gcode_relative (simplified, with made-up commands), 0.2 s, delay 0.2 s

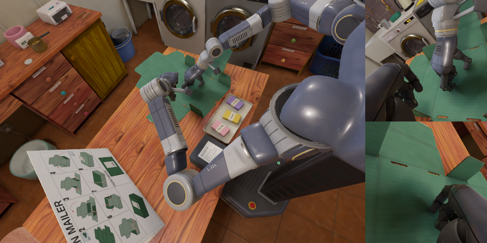R 534 -2 820, 0 0 -100, 52 86 0, 32, tips 15 14 107, 16 79 108, 6 44 74, -10 40 66, -22 39 60. L 516 136 953, 11 -18 -98, -51 84 -21, 30, tips 16 -16 107, 16 -79 108, 6 -43 74, -10 -40 66, -21 -39 60. Base. Camera 121 453 1550, 39 -31 -87, -75 -65 -10

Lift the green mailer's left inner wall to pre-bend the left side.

T1 G91 G1 X0.0 Y0.0 Z0.0 A0.0 B0.0 C0.0 S32.6
T1 M100 (thumb) 1.3 0.7 0.2
T1 M100 (index) 0.5 -1.0 -0.7
T2 G91 G1 X8.5 Y30.8 Z-25.8 A0.0 B0.0 C0.0 S29.4
